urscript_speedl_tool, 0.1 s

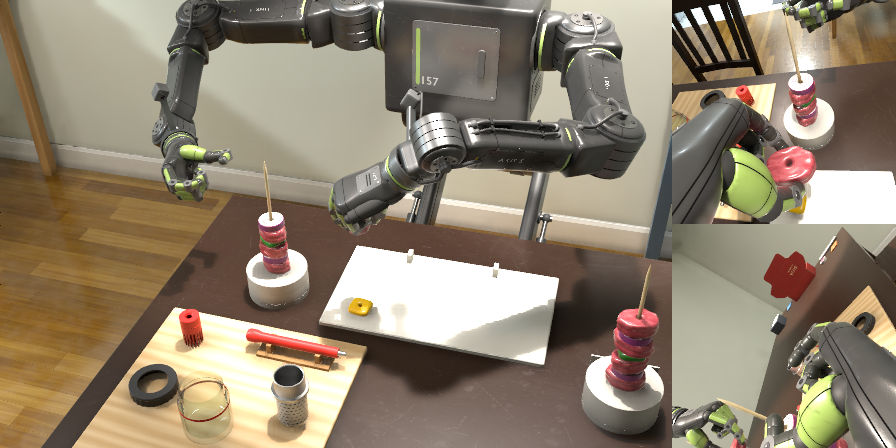R -233 706 1128, 83 -13 -54, -53 6 -84, 34, tips 16 13 109, 15 81 110, 7 43 74, -10 40 66, -21 39 60. L -2 738 1027, -2 93 37, 100 -1 9, 19, tips 15 -24 124, 15 -71 125, 6 -45 63, -10 -42 56, -22 -41 51. Base. Camera 917, -3 59 81, 100 5 0

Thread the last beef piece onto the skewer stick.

speedl(in_tool([0.000, 0.000, 0.000, 0.00, 0.00, 0.00]), a=5) # right
rq_move(166) # right
set_thumb([0.000, 0.000, 0.000]) # right
set_index([0.000, 0.000, 0.000]) # right
set_middle([0.000, 0.000, 0.000]) # right
set_ring([0.000, 0.000, 0.000]) # right
set_little([0.000, 0.000, 0.000]) # right
speedl(in_tool([0.060, -0.128, -0.137, 0.31, -0.01, -0.73]), a=5) # left
rq_move(245) # left
set_thumb([0.000, 0.000, 0.000]) # left
set_index([0.000, 0.000, 0.000]) # left
set_middle([0.000, 0.000, 0.000]) # left
set_ring([0.004, -0.017, -0.008]) # left
set_little([-0.003, -0.010, 0.002]) # left
set_base([0.000, 0.000, 0.00])
